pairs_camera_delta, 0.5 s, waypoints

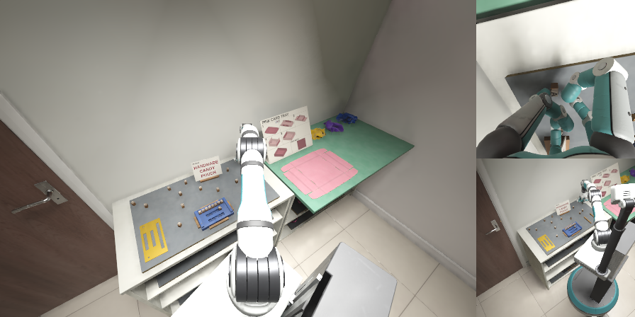R 51 23 1177, 1 74 67, -55 56 -61, 33, tips 0 28 100, 25 -8 109, 11 15 147, -16 22 108, -17 -6 147. Base. Camera 854, 0 -74 -68

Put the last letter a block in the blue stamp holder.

position x=+0 y=-3 z=+0 rotation rx=-0.1 ry=-0.7 rz=-0.7 grip=-1 thumb thumb_x=+0 thumb_y=+0 thumb_z=+0 index index_x=+0 index_y=+1 index_z=+1 middle middle_x=+0 middle_y=+0 middle_z=+0 ring ring_x=+0 ring_y=+0 ring_z=+0 little little_x=+0 little_y=+0 little_z=+0 | base forward=+0 left=+0 turn_left=+0.0
